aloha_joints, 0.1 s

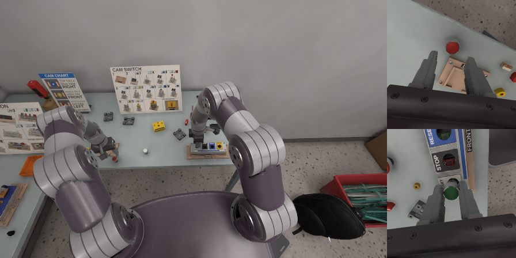R joints -14 43 37 76 0 24 -70, 463 -86 100, 0 0 -100, -100 9 -1, 27. L joints 25 56 29 68 0 27 -17, 468 382 69, 0 0 -100, -14 99 0, 46. Torso joints 886. Base. Camera 15 -7 891, 56 -7 -82, -12 -99 0
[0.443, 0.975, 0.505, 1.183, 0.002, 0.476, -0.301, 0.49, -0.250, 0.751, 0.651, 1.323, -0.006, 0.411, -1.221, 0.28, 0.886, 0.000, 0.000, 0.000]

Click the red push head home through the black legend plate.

[0.448, 0.999, 0.526, 1.183, 0.002, 0.431, -0.307, 0.49, -0.250, 0.751, 0.651, 1.323, -0.006, 0.411, -1.221, 0.00, 0.886, 0.000, 0.000, 0.000]
